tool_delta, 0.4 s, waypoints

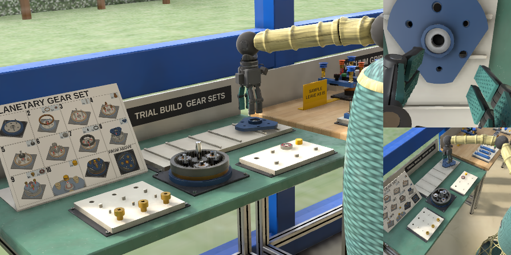R 184 509 1957, 0 100 -1, 35 -1 -94, 70. Camera 615, -2 28 96, 100 6 0

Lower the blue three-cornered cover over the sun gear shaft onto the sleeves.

R529475517500500514500
